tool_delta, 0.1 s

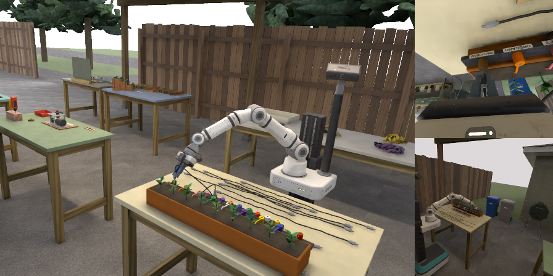R -127 679 1529, -47 76 -45, 69 1 -72, 12. Base. Camera 816, 2 29 96, 100 -6 0

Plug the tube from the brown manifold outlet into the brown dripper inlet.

R505500506500500500488
